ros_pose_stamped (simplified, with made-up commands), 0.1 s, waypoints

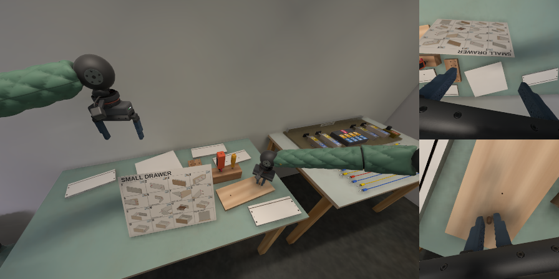R 684 -309 37, 0 0 -100, 50 87 0, 17. L 567 301 486, 0 0 -100, 0 100 0, 110. Base. Camera 150 0 800, 78 0 -62, 0 -100 0
right_pose: {position: {x: 0.6836, y: -0.3089, z: 0.0373}, orientation: {x: -0.259, y: -0.966, z: -0.002, w: 0.002}}
right_gripper: {position: 0.0173}
left_pose: {position: {x: 0.5670, y: 0.3011, z: 0.4859}, orientation: {x: 0.000, y: -1.000, z: 0.000, w: 0.001}}
left_gripper: {position: 0.1100}
base: {forward: 0.0000, left: 0.0000, turn_left: 0.000}

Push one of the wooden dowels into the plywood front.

right_pose: {position: {x: 0.6837, y: -0.3088, z: 0.0427}, orientation: {x: -0.257, y: -0.966, z: -0.002, w: -0.001}}
left_pose: {position: {x: 0.5667, y: 0.3007, z: 0.4861}, orientation: {x: 0.000, y: -1.000, z: 0.000, w: 0.001}}
base: {forward: 0.0003, left: 0.0001, turn_left: 0.000}
